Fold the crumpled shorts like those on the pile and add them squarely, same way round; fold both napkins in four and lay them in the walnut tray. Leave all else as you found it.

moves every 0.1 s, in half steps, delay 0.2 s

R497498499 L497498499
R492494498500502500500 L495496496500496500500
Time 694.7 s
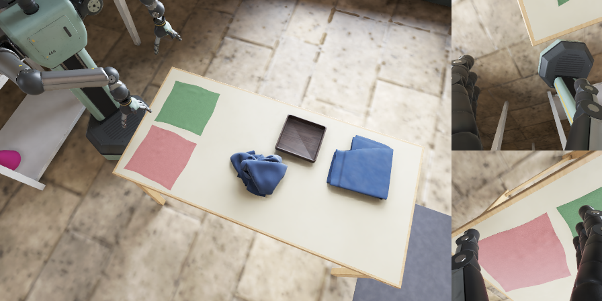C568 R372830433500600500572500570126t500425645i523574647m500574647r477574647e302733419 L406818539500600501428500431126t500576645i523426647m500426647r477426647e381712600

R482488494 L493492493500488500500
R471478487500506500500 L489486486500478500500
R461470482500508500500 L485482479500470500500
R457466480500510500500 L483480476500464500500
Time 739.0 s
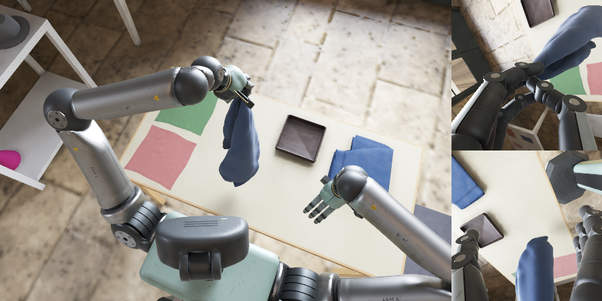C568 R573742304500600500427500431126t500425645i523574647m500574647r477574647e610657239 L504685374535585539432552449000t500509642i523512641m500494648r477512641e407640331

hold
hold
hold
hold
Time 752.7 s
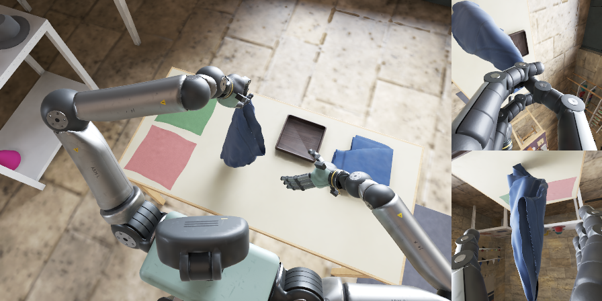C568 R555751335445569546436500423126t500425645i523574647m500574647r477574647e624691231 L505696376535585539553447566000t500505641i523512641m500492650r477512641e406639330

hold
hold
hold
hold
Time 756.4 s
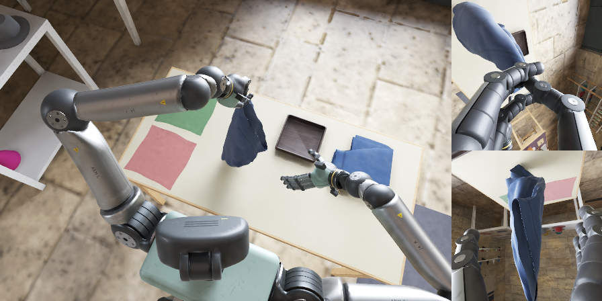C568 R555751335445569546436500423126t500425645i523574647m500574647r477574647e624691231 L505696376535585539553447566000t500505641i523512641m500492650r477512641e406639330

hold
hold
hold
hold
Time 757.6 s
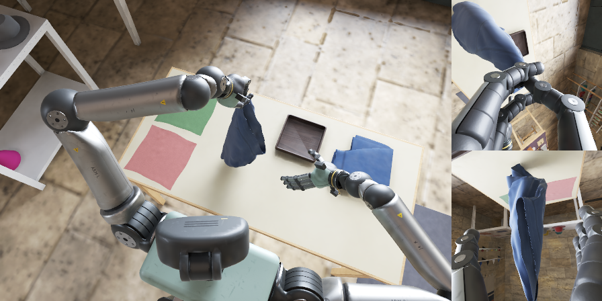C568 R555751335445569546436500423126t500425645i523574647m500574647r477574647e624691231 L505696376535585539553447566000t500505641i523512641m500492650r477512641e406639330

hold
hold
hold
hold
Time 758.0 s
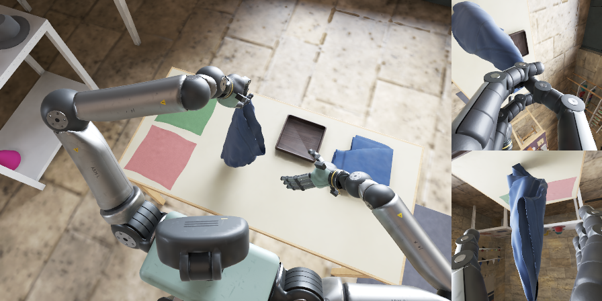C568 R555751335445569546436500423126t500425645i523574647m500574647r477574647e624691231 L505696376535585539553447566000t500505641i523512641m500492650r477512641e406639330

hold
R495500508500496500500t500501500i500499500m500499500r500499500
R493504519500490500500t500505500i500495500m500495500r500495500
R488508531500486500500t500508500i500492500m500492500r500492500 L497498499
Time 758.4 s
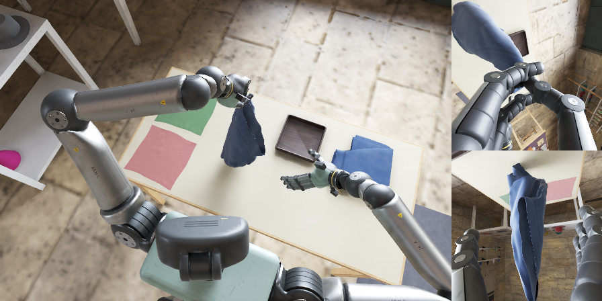C568 R555751335445569546436500423126t500425645i523574647m500574647r477574647e624691231 L505696376535585539553447566000t500505641i523512641m500492650r477512641e406639330

R487510541500482500500t500510500i500490500m500490500r500490500
R484510543500480500500t500510500i500490500m500490500r500490500
R482512539500480500500t500508500i500490500m500490500r500490500
R483512537500480500500t500507499i500490499m500490499r500490499e484484569
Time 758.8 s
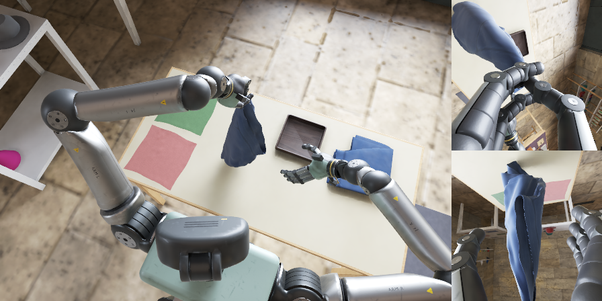C568 R553753342439569539446500416112t500434646i523563647m500563647r477563647e624688241 L505696376535585539553447566000t500505641i523512641m500492650r477512641e406639330

R482514532502478499500t500506499i500489499m500489499r500489499e481486568
R483514529502478499500t500506500i500489500m500489500r500489500 L497496495
R483518529500480500500t500507499i500495500m500495500r500495500
R481518530500480500500t500508499i500494500m500494500r500494500
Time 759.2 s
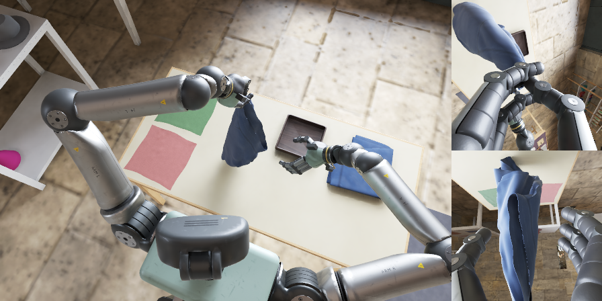C568 R550756351434569528461500408090t500442645i523550646m500550646r477550646e620684255 L505696376535585539553447566000t500505641i523512641m500492650r477512641e406639330

R481518526500480500500t500509500i500496500m500496500r500496500
R480518524500480500500t500500501i500498500m500498500r500498500
R481520523502480499500t500509500i500493500m500493500r500493500
R480520521502478499500t500501500i500499500m500499500r500499500
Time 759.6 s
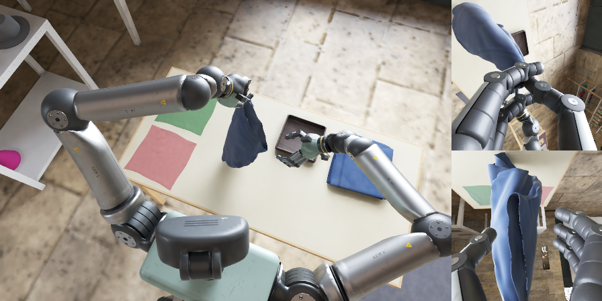C568 R546761357430569517475499403076t500450645i523544646m500544646r477544646e616684268 L505696376535585539553447566000t500505641i523512641m500492650r477512641e406639330

R481520519500478500500t500504499
R481520519500480500500t500502500
R483522518500480500500
R483524515500480500500
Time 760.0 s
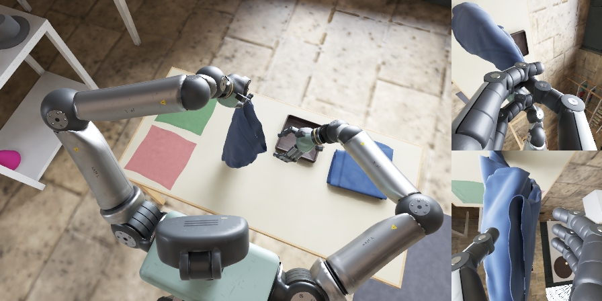C568 R542765362428569506492500400071t500453645i523542646m500542646r477542646e609685281 L505696376535585539553447566000t500505641i523512641m500492650r477512641e406639330

R481524514502482499500
R475526509502486499500
R469530500500490500500
R467530492500494500500
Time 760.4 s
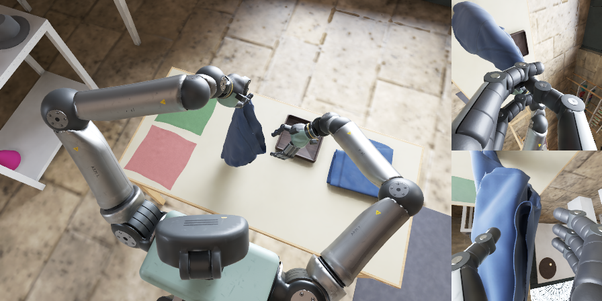C568 R538771366428569495506500400070t500455645i523542646m500542646r477542646e602687291 L505696376535585539553447566000t500505641i523512641m500492650r477512641e406639330

R467528488500494500500
R467526485
R468526482502496499500
R474520485502496499500
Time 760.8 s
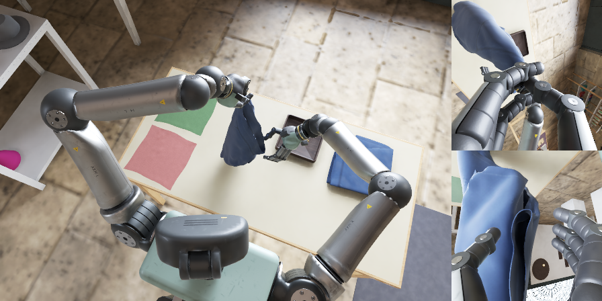C568 R531778364428569491512499401070t500455645i523542646m500542646r477542646e598690296 L505696376535585539553447566000t500505641i523512641m500492650r477512641e406639330

R481514488500496500500
hold
hold
R499498498
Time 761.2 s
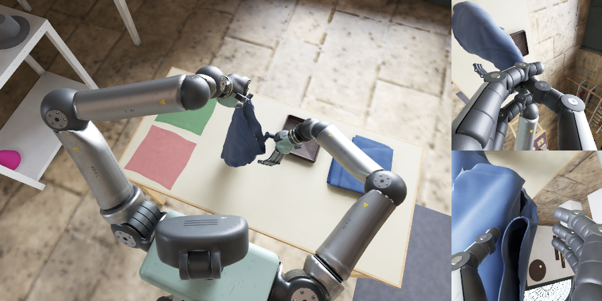C568 R526782362429569489515500401070t500455645i523542646m500542646r477542646e596693298 L505696376535585539553447566000t500505641i523512641m500492650r477512641e406639330

hold
hold
hold
R500498496
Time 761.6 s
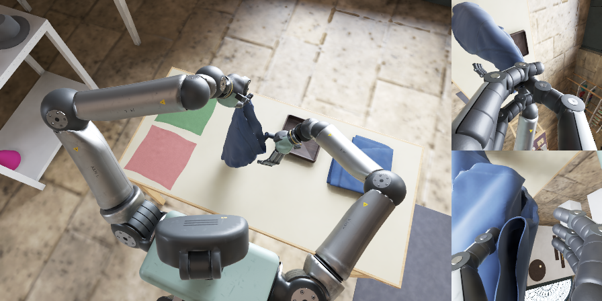C568 R526782362429569489515500401070t500455645i523542646m500542646r477542646e596693298 L505696376535585539553447566000t500505641i523512641m500492650r477512641e406639330

hold
hold
hold
hold
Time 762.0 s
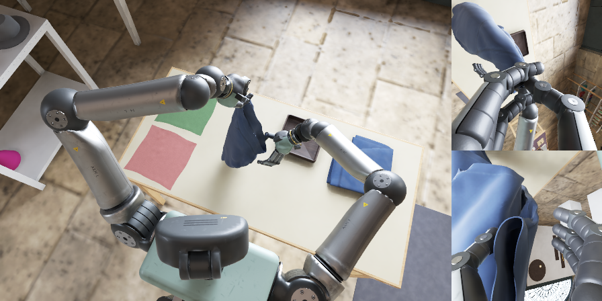C568 R526782362429569489515500401070t500455645i523542646m500542646r477542646e596693298 L505696376535585539553447566000t500505641i523512641m500492650r477512641e406639330

hold
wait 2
R500498500t500503500i500497500m500497500r500497500
R499498503t500505500i500495500m500495500r500495500
R497500502i500495500m500495500r500495500
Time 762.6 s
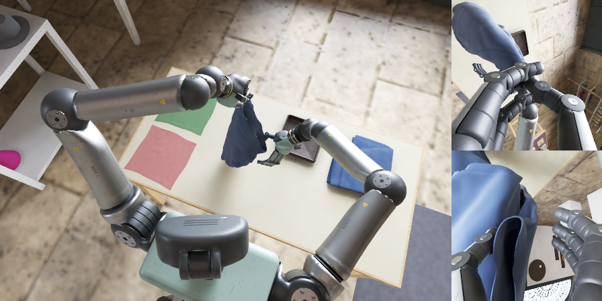C568 R526782362429569489515500401070t500455645i523542646m500542646r477542646e596693298 L505696376535585539553447566000t500505641i523512641m500492650r477512641e406639330

R497500502t500505500i500495500m500495500r500495500
R498498504t500505500i500495500m500495500r500495500
R499498503t500505500i500495500m500495500r500495500
R499498503t500505500i500495500m500495500r500495500
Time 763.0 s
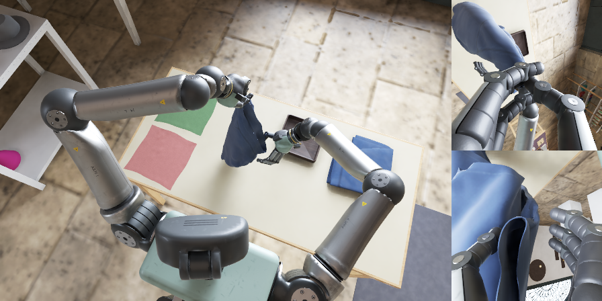C568 R525782363429569489515500401060t500459645i523538646m500538646r477538646e595693299 L505696376535585539553447566000t500505641i523512641m500492650r477512641e406639330

R499498503t500505500i500495500m500495500r500495500
Rt500505500i500495500m500495500r500495500
Rt500505500i500495500m500495500r500495500
Rt500506500i500495500m500495500r500495500
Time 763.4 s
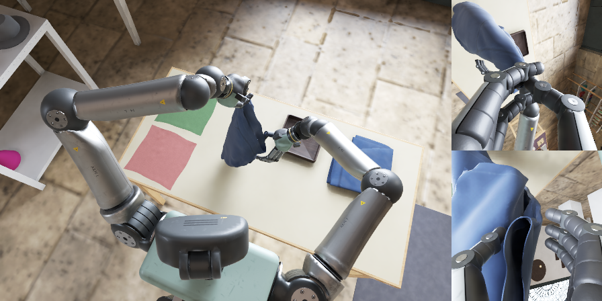C568 R525782364429569489515500401049t500465645i523532647m500532647r477532647e595694300 L505696376535585539553447566000t500505641i523512641m500492650r477512641e406639330

Rt500506500i500495500m500495500r500495500
Rt500506500i500495500m500495500r500495500
Rt500506500i500495500m500495500r500495500
Rt500506500i500495500m500495500r500495500
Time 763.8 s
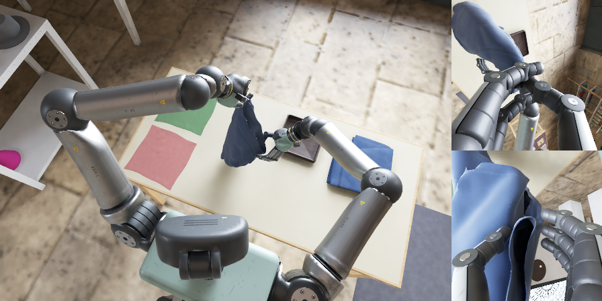C568 R525782365429569489515500401038t500471645i523526647m500526647r477526647e595694300 L505696376535585539553447566000t500505641i523512641m500492650r477512641e406639330

Rt500506500i500495500m500495500r500495500
Rt500506500i500495500m500495500r500495500
Rt500506500i500495500m500495500r500495500
Rt500506500i500495500m500495500r500495500
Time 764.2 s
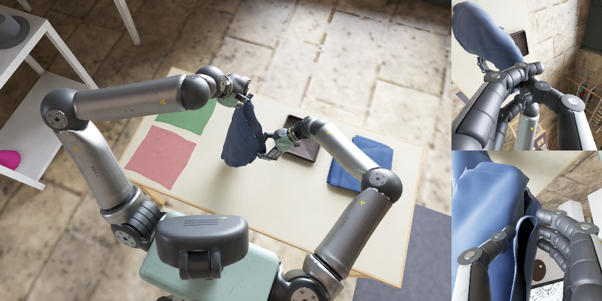C568 R525782365429569489515500401025t500477645i523520647m500520647r477520647e595694300 L505696376535585539553447566000t500505641i523512641m500492650r477512641e406639330

Rt500506500i500495500m500495500r500495500
Rt500506500i500495500m500495500r500495500
Rt500506500i500495500m500495500r500495500
Rt500506500i500495500m500495500r500495500
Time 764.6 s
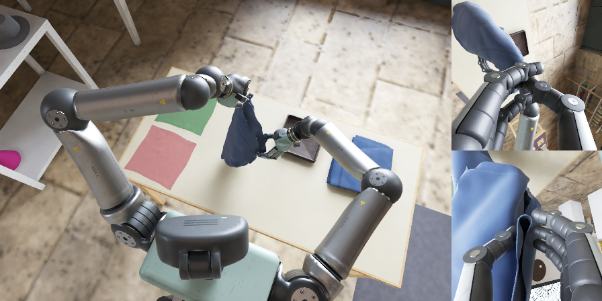C568 R525782365429569489515500401013t500484645i523514647m500514647r477514647e595694300 L505696376535585539553447566000t500505641i523512641m500492650r477512641e406639330

Rt500506500i500495500m500495500r500495500
Rt500506500i500495500m500495500r500495500
Rt500506500i500495500m500494500r500495500
Rt500508499i500495500m500493499r500495500
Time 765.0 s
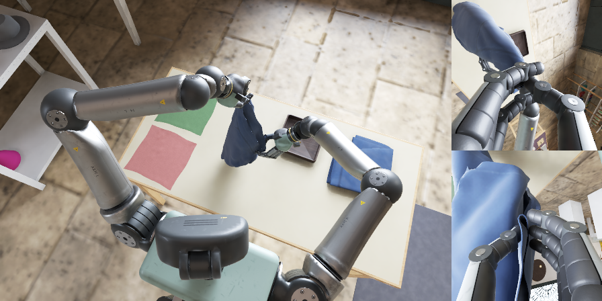C568 R525782365429569489515500401002t500490646i523509647m500510647r477509647e595694300 L505696376535585539553447566000t500505641i523512641m500492650r477512641e406639330

Rt500503499i500494500m500497499r500494500
Rt500510496i500497499m500492497r500497499
Rt500519490i500493496m500486494r500493496
Rt500527485i500489494m500482492r500489494
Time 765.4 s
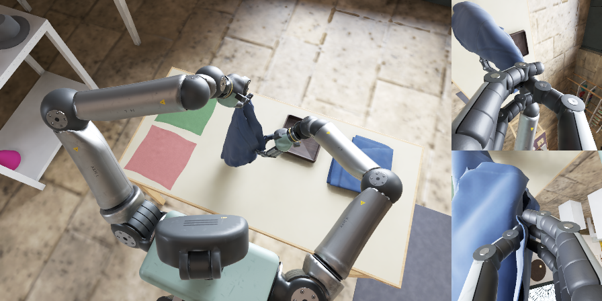C568 R525782365429569489515500401001t500491647i523503647m500510649r477503647e595694300 L505696376535585539553447566000t500505641i523512641m500492650r477512641e406639330

Rt500528483m500480491r500489494
Rt500526484r500492496
hold
hold
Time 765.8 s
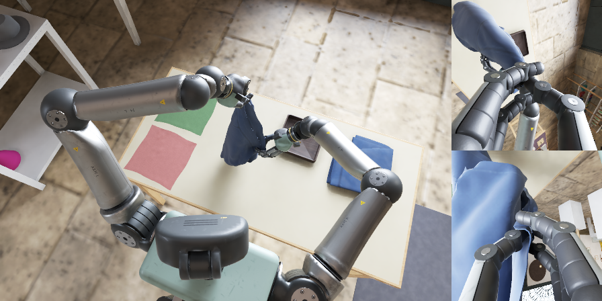C568 R525782365429569489515500401000t500496645i523495643m500513649r477497644e595694300 L505696376535585539553447566000t500505641i523512641m500492650r477512641e406639330

R501500497
Rt500522486
R500500496
hold
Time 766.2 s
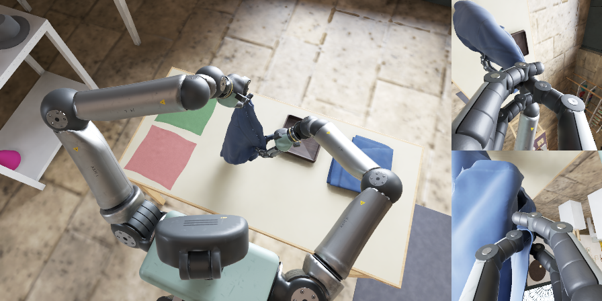C568 R525782365429569489515500401000t500497644i523492641m500514650r477496643e595694300 L505696376535585539553447566000t500505641i523512641m500492650r477512641e406639330

hold
hold
hold
hold
hold
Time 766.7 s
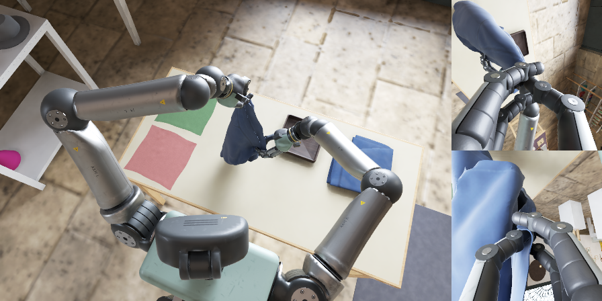C568 R525783364429569489515500401000t500497644i523492641m500514650r477496643e595694300 L505696376535585539553447566000t500505641i523512641m500492650r477512641e406639330

hold
hold
B498500500
B488500500
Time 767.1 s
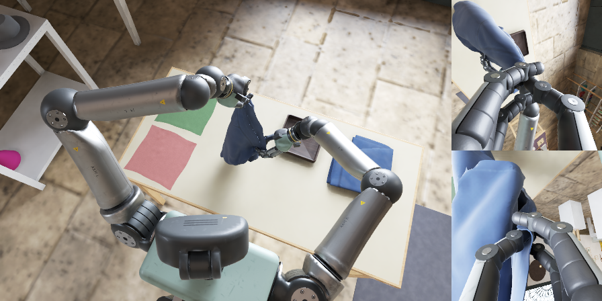C568 R525783364429569489515500401000t500497644i523492641m500514650r477496643e595694300 L505696376535585539553447566000t500505641i523512641m500492650r477512641e406639330

B472501501
B459502502
B452502502
B453501501
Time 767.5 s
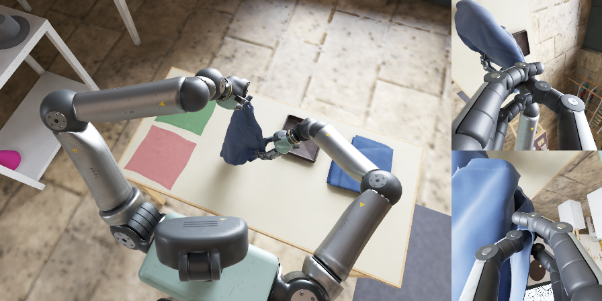C568 R524784361429569489515499401000t500497644i523492641m500514650r477496643e593694295 L503698374535585539553448567000t500505641i523512641m500492650r477512641e403639325

B462501501
B478501501
hold
hold
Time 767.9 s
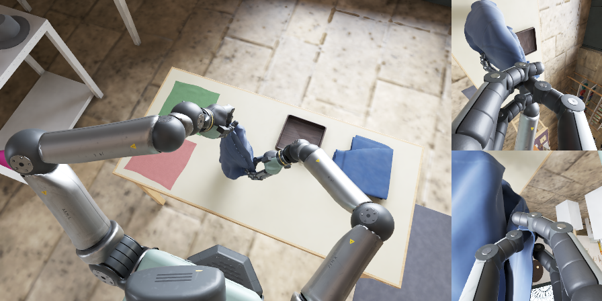C568 R513781339429570489515501401000t500497644i523492641m500514650r477496643e584694277 L492695350536584540553446566000t500505641i523512641m500492650r477512641e395639306

hold
hold
hold
hold
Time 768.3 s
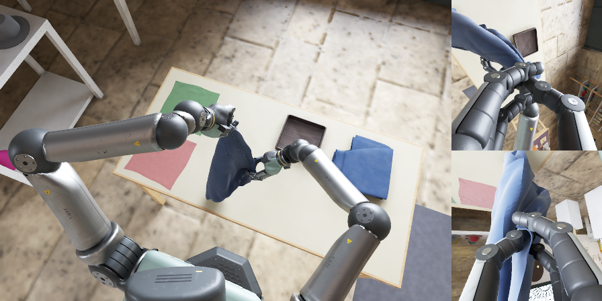C568 R514784342429569488515499401000t500497644i523492641m500514650r477496643e583694277 L494698355535585539553448567000t500505641i523512641m500491650r477512641e395639306

hold
hold
hold
hold
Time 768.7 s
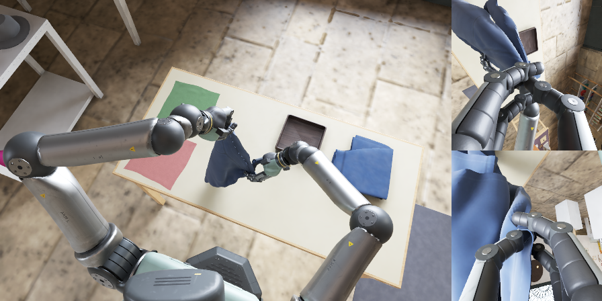C568 R513782339429570489515500401000t500497644i523492641m500514650r477496643e583694276 L492696350535585540553447566000t500505641i523512641m500492650r477512641e394639305

hold
R496494490
hold
R499496494 L496494490
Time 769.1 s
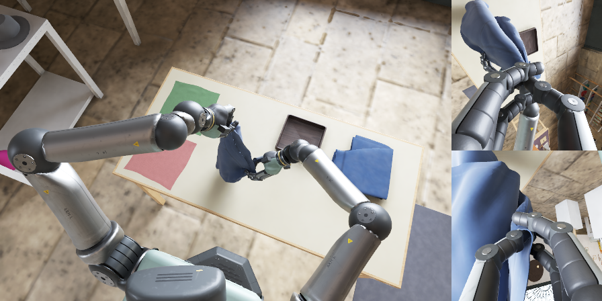C568 R514783341429569489515499401000t500497644i523492641m500514650r477496643e583694276 L493697353535585539553447567000t500505641i523512641m500492650r477512641e394639305

hold
hold
hold
hold
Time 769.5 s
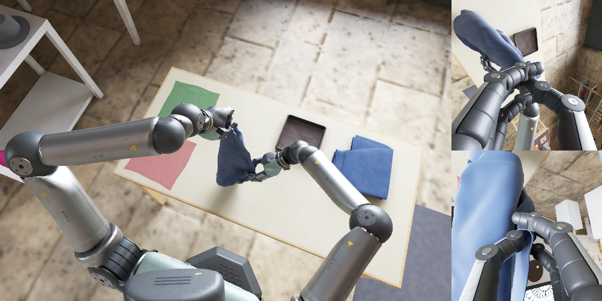C568 R513782340429569489515500401000t500497644i523492641m500514650r477496643e583694276 L492696351535585540553447566000t500505641i523512641m500492650r477512641e394639305

hold
hold
hold
hold
